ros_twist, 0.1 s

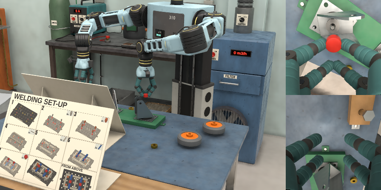R 403 -300 938, 0 0 -100, -94 -35 0, 30, tips 19 -23 131, 19 23 131, -19 23 131, -19 -23 131. L 295 24 939, 0 0 -100, 78 -63 0, 16, tips 19 16 130, 19 -16 131, -19 -6 130, -19 6 130. Base. Camera 1481 1164 1495, -68 -66 -33, -70 71 1

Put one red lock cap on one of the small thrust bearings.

right_twist: {linear: {x: 0.000, y: 0.000, z: 0.000}, angular: {x: 0.00, y: 0.00, z: 0.00}}
right_gripper: {position: 0.031}
right_thumb: {thumb_x: 0.000, thumb_y: 0.000, thumb_z: 0.000}
right_index: {index_x: 0.000, index_y: 0.000, index_z: 0.000}
right_middle: {middle_x: 0.000, middle_y: 0.000, middle_z: 0.000}
right_ring: {ring_x: 0.000, ring_y: 0.000, ring_z: 0.000}
left_twist: {linear: {x: -0.007, y: 0.006, z: -0.070}, angular: {x: 0.00, y: 0.00, z: 0.00}}
left_gripper: {position: 0.001}
left_thumb: {thumb_x: 0.000, thumb_y: 0.000, thumb_z: 0.000}
left_index: {index_x: 0.000, index_y: 0.000, index_z: 0.000}
left_middle: {middle_x: 0.000, middle_y: 0.000, middle_z: 0.000}
left_ring: {ring_x: 0.000, ring_y: 0.000, ring_z: 0.000}
cmd_vel: {linear: {x: 0.000, y: 0.000}, angular: {z: 0.00}}
